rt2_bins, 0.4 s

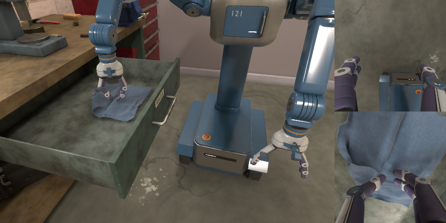R 522 -445 670, 1 -1 -100, -49 87 -2, 15, tips 0 -18 145, 12 14 146, -12 14 146. L 589 176 539, 5 -1 -100, 1 -100 1, 126, tips 0 75 145, 12 -74 147, -12 -74 147. Camera 1103 -30 1085, -76 -26 -59, -30 95 -3

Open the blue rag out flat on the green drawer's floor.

0 127 126 128 127 128 133 223 128 127 129 128 130 129 128 131 129 128 128 128 128 128 128 0 128 128 128 128 128 128 128 128 128
